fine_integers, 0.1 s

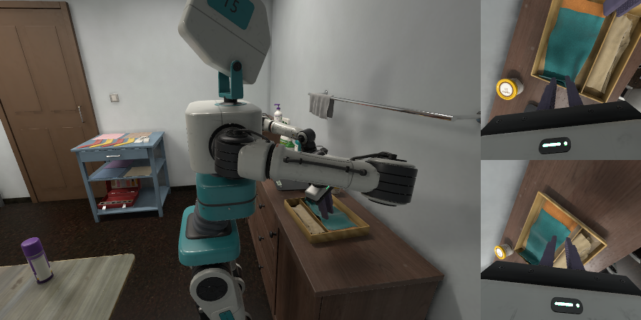R 428 -32 86, 35 18 -92, -81 -44 -40, 22. L 471 154 84, 20 -15 -97, -86 -51 -10, 23. Base. Camera -10 -725 588, 14 93 -35, 99 -15 -2
42765,-3221,8588,-23904,14250,-3098,2249,47132,15416,8411,26745,-15421,3851,2328,0,0,0

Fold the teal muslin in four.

42652,-2406,8500,-25016,12836,-3466,2549,48471,15081,8424,27596,-13686,3253,2328,-4,0,-1
